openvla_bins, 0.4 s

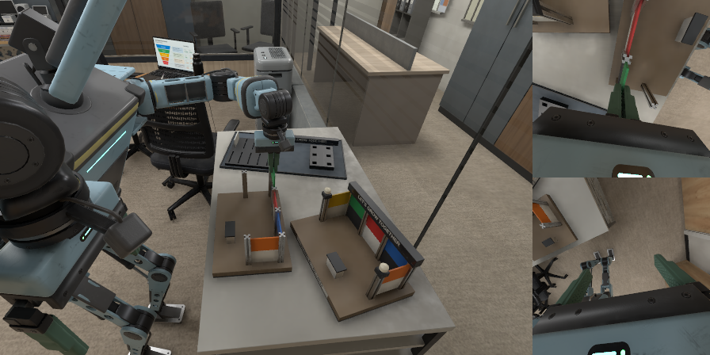R -188 130 320, 0 77 64, -9 64 -77, 110. L 22 -30 852, -1 78 63, -100 5 -7, 3. Base. Camera 699, 1 -77 -63

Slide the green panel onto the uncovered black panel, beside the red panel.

128 128 128 128 128 128 255 128 139 137 128 128 128 0 128 128 128
